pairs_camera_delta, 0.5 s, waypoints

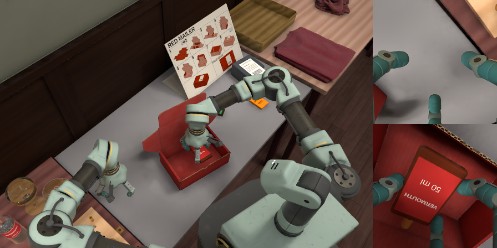R 40 108 1271, 1 59 81, -84 45 -31, 64, tips 0 -49 147, 30 19 146, -29 20 146. L -240 228 1138, 0 59 80, -83 45 -33, 72, tips 0 44 147, 38 -22 147, -38 -22 147. Base. Camera 1185, 0 -59 -81

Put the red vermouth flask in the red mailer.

R: position x=-50 y=+53 z=+30 rotation rx=-0.1 ry=-0.7 rz=+0.2 grip=-15 thumb thumb_x=+0 thumb_y=+19 thumb_z=-3 index index_x=-3 index_y=-12 index_z=-2 middle middle_x=+4 middle_y=-14 middle_z=-2 | L: position x=+0 y=+0 z=+0 rotation rx=+0.6 ry=+0.3 rz=-0.3 grip=+1 thumb thumb_x=+0 thumb_y=+0 thumb_z=+0 index index_x=+0 index_y=+0 index_z=+0 middle middle_x=+0 middle_y=+0 middle_z=+0 | base forward=+0 left=+0 turn_left=+0.0
